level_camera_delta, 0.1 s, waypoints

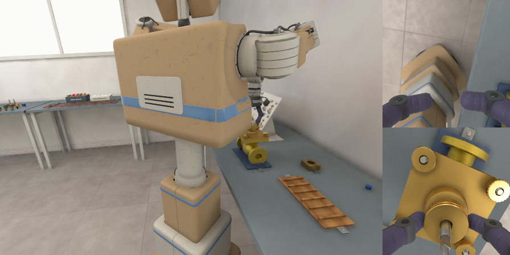R 284 323 895, 0 100 0, -89 0 -45, 40, tips 0 -29 146, 0 28 146. L -18 188 1068, 0 100 0, 95 0 32, 25, tips 0 21 130, 0 -20 131. Base. Camera 504, -2 34 94, 100 5 0

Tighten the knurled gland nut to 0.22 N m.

R500500499500600500485t500508498i500490498 L500500500500501500501t500501500i500501500 B500500500
